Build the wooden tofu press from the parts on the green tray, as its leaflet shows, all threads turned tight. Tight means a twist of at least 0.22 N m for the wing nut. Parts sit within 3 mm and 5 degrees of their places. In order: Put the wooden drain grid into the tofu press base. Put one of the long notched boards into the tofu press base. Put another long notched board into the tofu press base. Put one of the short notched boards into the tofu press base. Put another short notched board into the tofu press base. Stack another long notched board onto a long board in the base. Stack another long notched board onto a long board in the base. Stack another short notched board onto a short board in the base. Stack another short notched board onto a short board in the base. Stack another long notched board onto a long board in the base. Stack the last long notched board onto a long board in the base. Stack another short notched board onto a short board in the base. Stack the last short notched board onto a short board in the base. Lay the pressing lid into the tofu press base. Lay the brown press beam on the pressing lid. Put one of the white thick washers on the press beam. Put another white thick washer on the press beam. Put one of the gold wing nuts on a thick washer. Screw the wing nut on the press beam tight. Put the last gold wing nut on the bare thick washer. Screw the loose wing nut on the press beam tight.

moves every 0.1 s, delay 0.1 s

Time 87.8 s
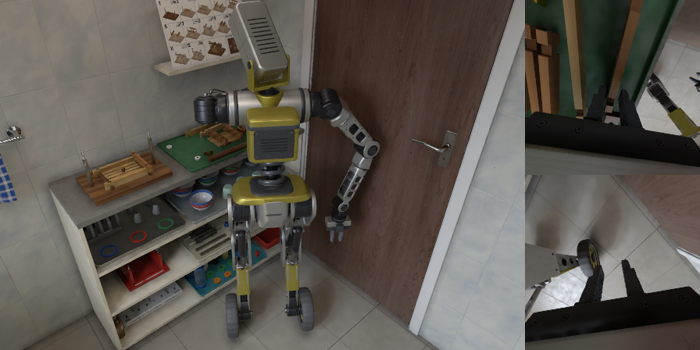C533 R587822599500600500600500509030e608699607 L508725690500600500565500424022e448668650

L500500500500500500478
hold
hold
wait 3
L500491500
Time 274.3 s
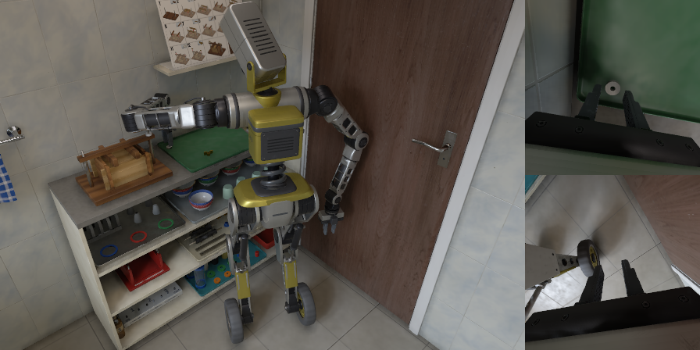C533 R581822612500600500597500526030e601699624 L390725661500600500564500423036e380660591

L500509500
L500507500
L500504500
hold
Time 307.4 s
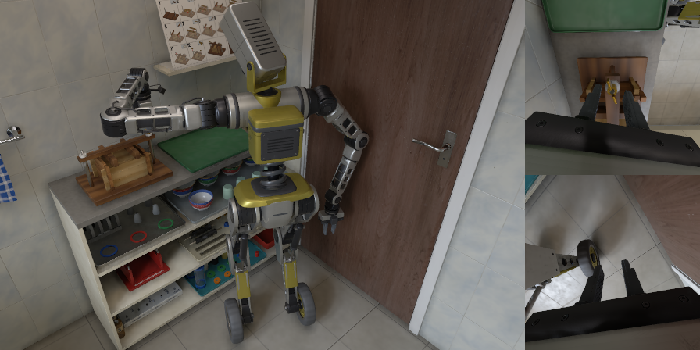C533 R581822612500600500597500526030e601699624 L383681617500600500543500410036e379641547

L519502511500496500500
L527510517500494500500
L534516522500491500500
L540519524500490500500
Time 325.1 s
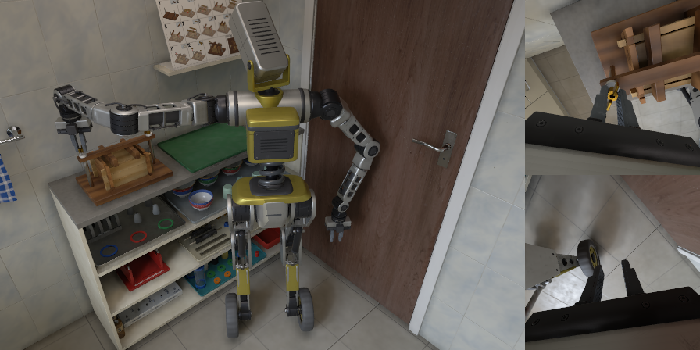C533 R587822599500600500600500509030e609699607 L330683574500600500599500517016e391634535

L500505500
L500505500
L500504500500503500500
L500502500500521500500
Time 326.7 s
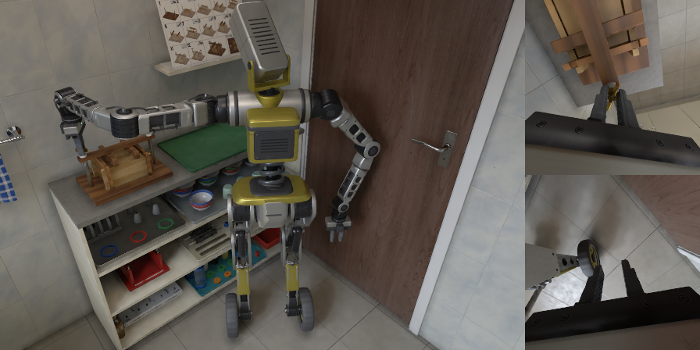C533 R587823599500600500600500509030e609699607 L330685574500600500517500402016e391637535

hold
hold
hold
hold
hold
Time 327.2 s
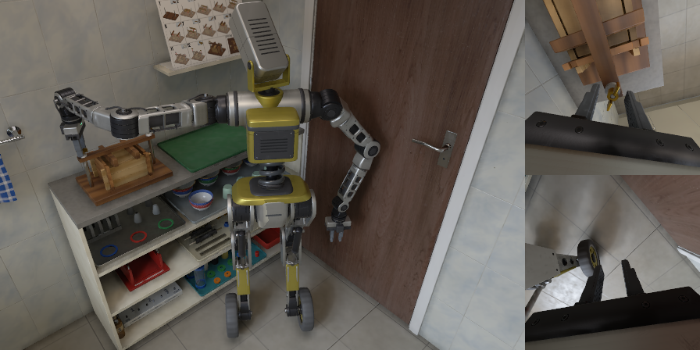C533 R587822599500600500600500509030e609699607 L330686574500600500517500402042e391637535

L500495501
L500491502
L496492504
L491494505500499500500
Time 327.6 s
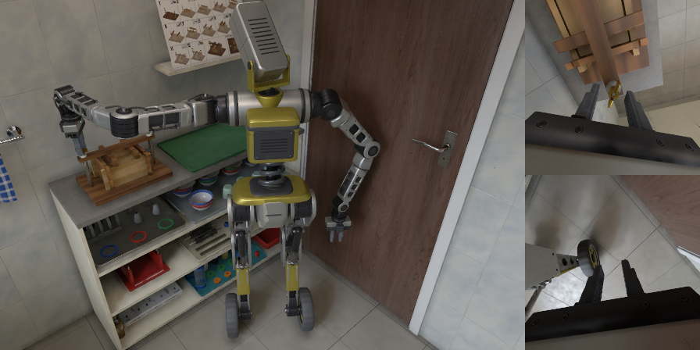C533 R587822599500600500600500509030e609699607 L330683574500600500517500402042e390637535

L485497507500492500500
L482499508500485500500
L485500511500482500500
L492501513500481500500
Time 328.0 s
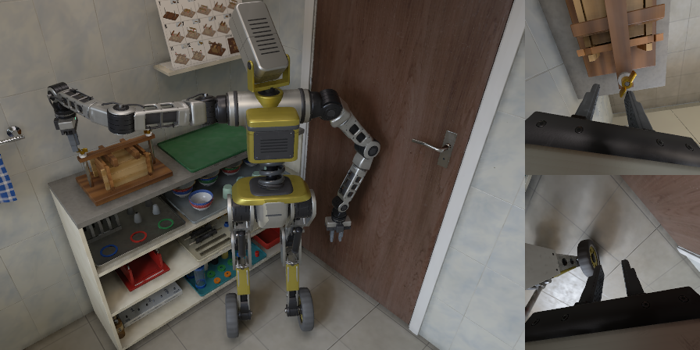C533 R587822599500600500600500509030e609699607 L324682577500600500532500405042e386636541

L501500516500481501500
L509500515500480501500
L514500511501481500500
L517500505501481500500
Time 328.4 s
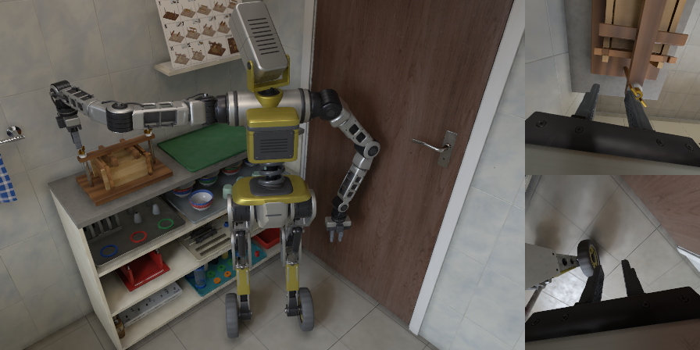C533 R587822599500600500600500509030e609699607 L325682583500600500558500418042e385636544

L515500495500480500500
L510500487500481499500
L504500481500481499500
L498500477500480500500
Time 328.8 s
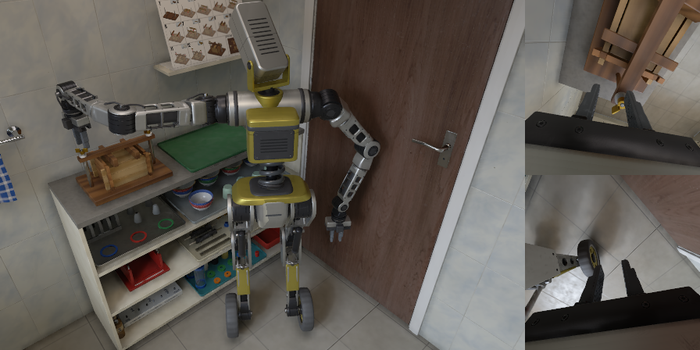C533 R587822599500600500600500509030e609699607 L330682581500600500578500438041e388635539

L491500476500481500500
L485500477499481499500
L481501484499481499500
L481501493499481500500
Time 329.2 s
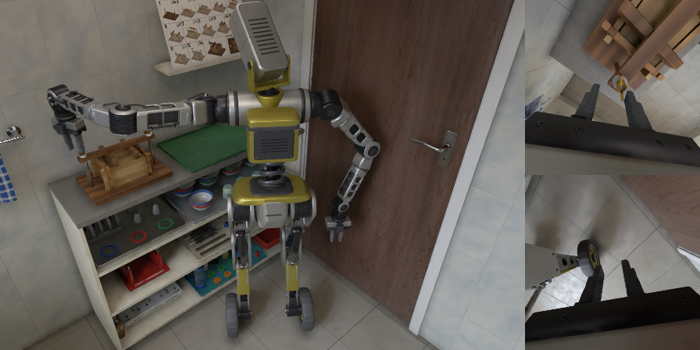C533 R587822599500600500600500509030e609699607 L325682571501600500593500464042e389635537

L485500503499481501500
L488500510500481501500
L494500516500481501500
L501500518500481501500
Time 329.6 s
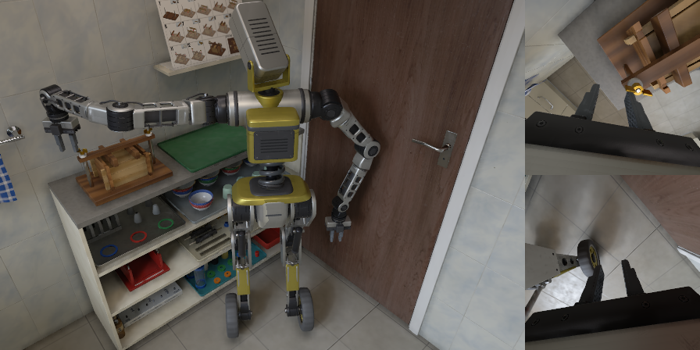C533 R587822599500600500600500509030e609699607 L320683573500600500600500492042e385635543

L507500516500481500500
L512500510500481500500e504502493
L516500500500481500500e507502486
L518500492501481500500
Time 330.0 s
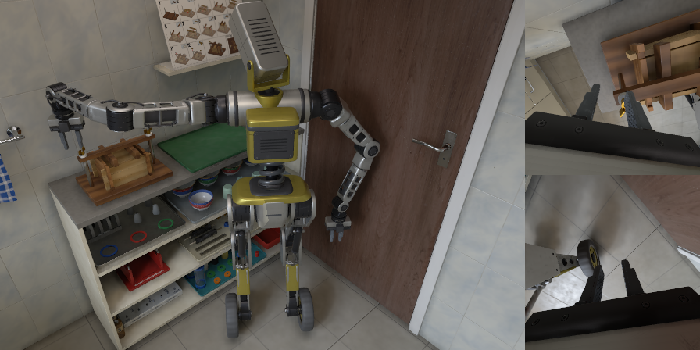C533 R587822599500600500600500509030e609699607 L323683578500600499598501520041e385635544

L517500484501481499500
L513500478500481499500
L507500475500481499500
L501500476500481500500
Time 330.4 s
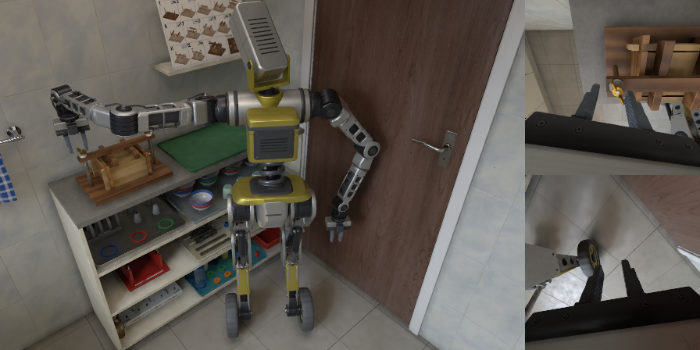C533 R587822599500600500600500509030e609699607 L329683572500600500590500544042e391635535

L494500482500481500500
L488501489499481500500
L484501497499481500500
L484501505500481500500
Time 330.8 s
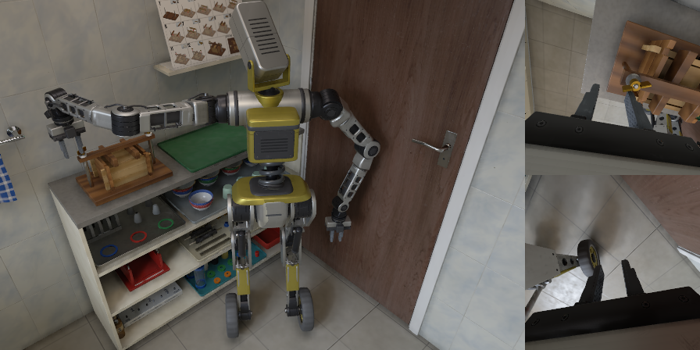C533 R587823599500600500600500509030e609699607 L326683564500600500571500571042e392634534

L487500511500481500500
L492500515500480500500
L501500516500480501500
L510500514500481501500
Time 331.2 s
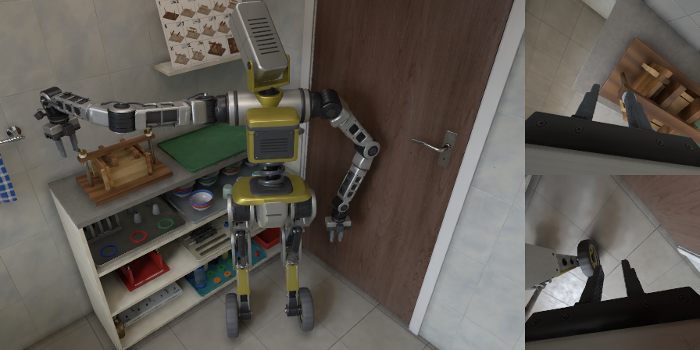C533 R587822599500600500600500509030e609699607 L322683569501600500547500588041e388634540

L517500510500481500500
L523500505501481500500
L526500497501481500500
L525500491500481499500
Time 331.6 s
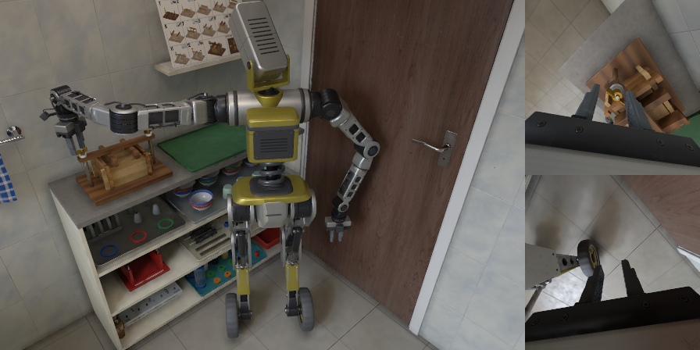C533 R587822599500600500600500509030e609699607 L329683572499600500520500598042e391633536

L518500487500481499500
L510500485500481499500
L501500484500481499500
L493500485500481500500
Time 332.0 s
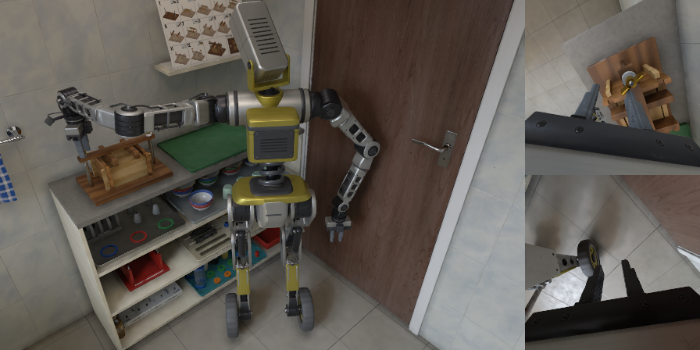C533 R587822599500600500600500509030e609699607 L336683567500600500491500600043e397632529

L486500490500481500500
L482501496500481500500
L483501503500481500500
L488500510500481500500
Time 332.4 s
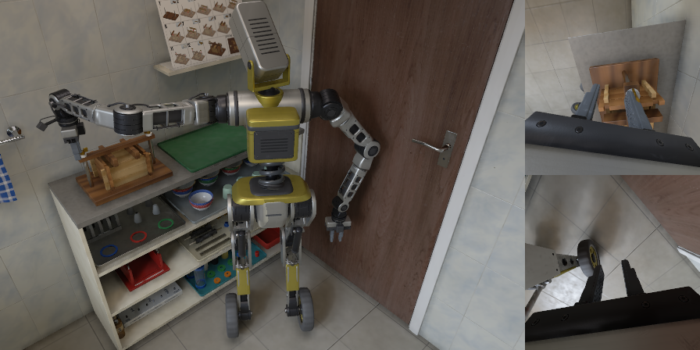C533 R587822599500600500600500509030e609699607 L331683563500600500463500593042e395632530

L497500516500481500500
L504500520500481501500
L511500522500481501500
L516499520500481500500
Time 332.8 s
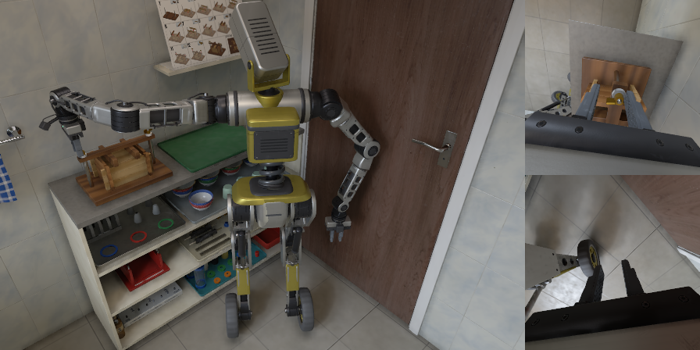C533 R587822599500600500600500509030e609699607 L330683569500600500441500581041e392631534

L513495514501485500500
L505490505500488500500
L499492500500489500500
L496497500500489500500
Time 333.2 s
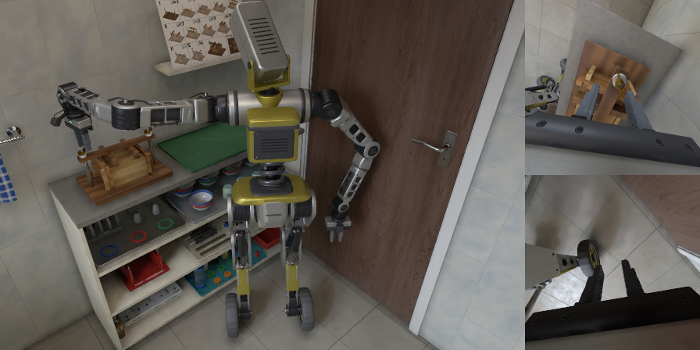C533 R587822599500600500600500509030e609699607 L334681574500600500424500565042e393630533

L495499499500489500500
L495498499500489500500
L495499499500489500500
L496500500500489500500
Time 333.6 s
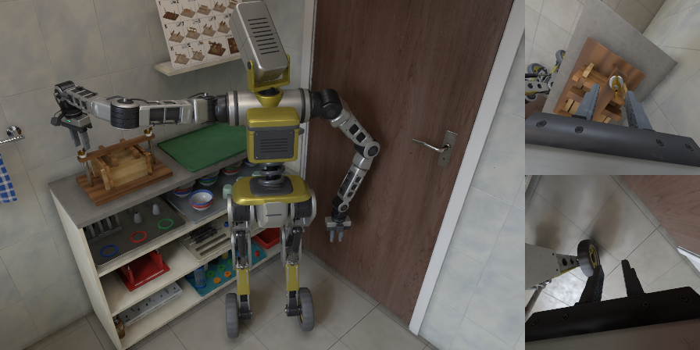C533 R587822599500600500600500509030e609699607 L332680574500600500414500551042e392629535

L497500500500489500500
L497500500500490500500
L498500500500494500500
hold
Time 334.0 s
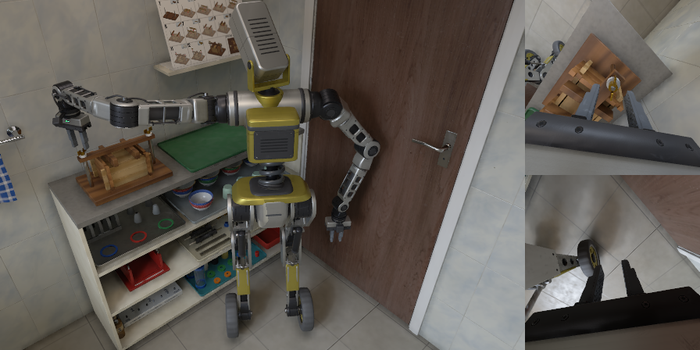C533 R587822599500600500600500509030e609699607 L331680574500600500407500536042e392629536

hold
L500506500500498500486
L500512499500496500500
L500513500e500507498
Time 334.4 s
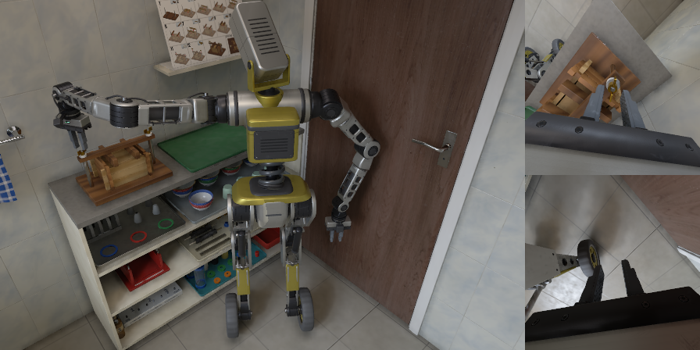C533 R587822599500600500600500509030e609699607 L330682574500600500405500532028e391629536

L500511500
L500508500
L500506500
hold
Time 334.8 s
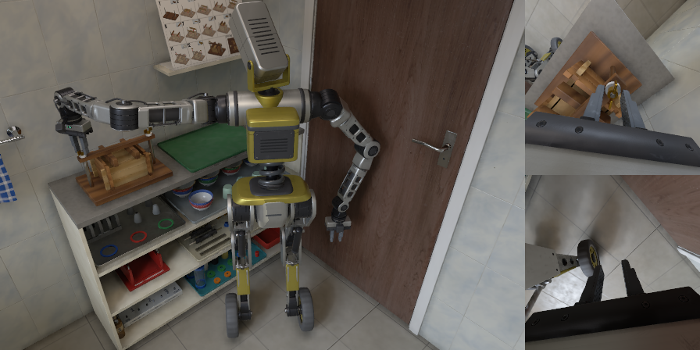C533 R587822599500600500600500509030e609699607 L330686574500600500405500531028e391631535

hold
hold
L500500500500500500472
hold
hold
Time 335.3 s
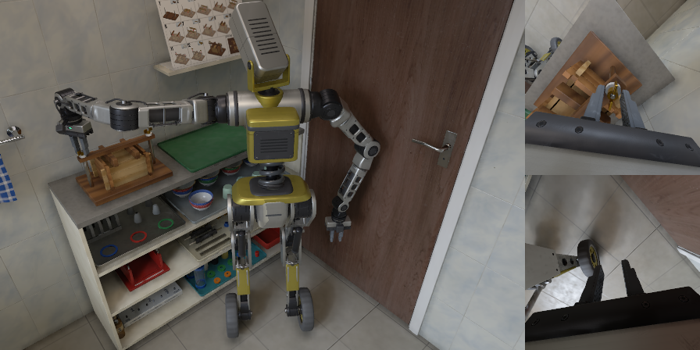C533 R587822599500600500600500509030e609699607 L330686574500600500405500531017e391631535

hold
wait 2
L500500500500521500500
L500500500500542500500
L500500500500551500500
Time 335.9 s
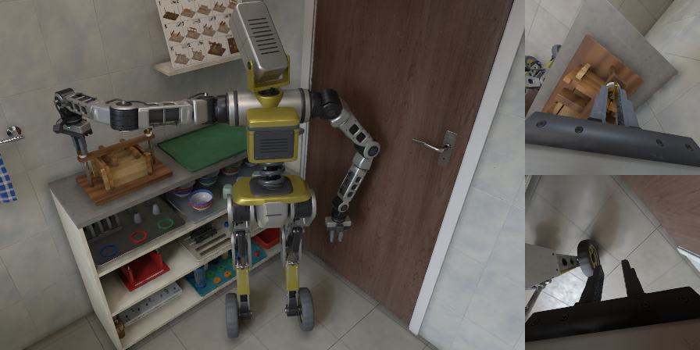C533 R587822599500600500600500509030e609699607 L330686574500600500409500542016e391631535

L500500500500551500500
L500500500500551500500
L500500500500552500500
L500500500500552500500
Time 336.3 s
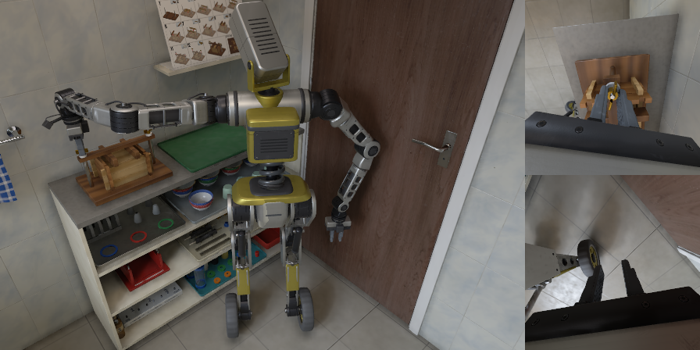C533 R587822599500600500600500509030e609699607 L330686574500600500473500596016e391633535

L500500500500551500500
L500500500500551500500
L500500500500551500500
L500500500500552500500
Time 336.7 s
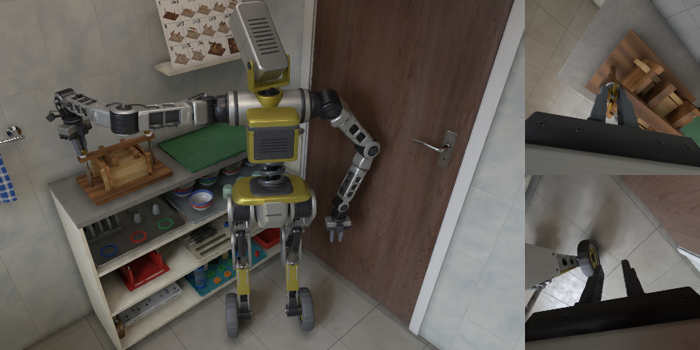C533 R587822599500600500600500509030e609699607 L330686574500600500547500588016e391634535

L500500500500552500500
L500500500500551500500
L500500500500551500500
L500500500500551500500
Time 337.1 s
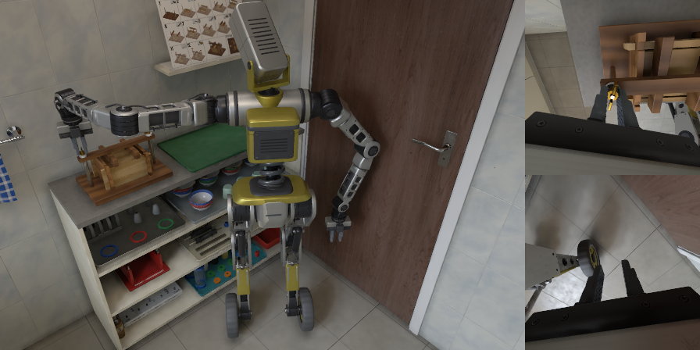C533 R587822599500600500600500509030e609699607 L330686574500600500595500531016e391635535

L500500500500550500500e499506500
L500500500500545500500
L500500501500539500500
L501500500500536500500
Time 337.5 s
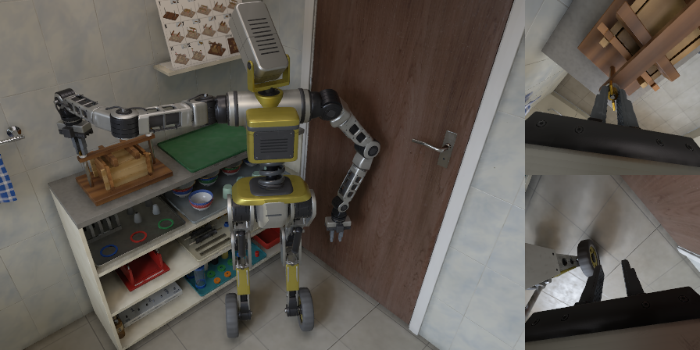C533 R587822599500600500600500509030e609699607 L330686574500600500593500462015e391637535

L501500500500533500500
L500500500500521500500
hold
L500500500500502500500
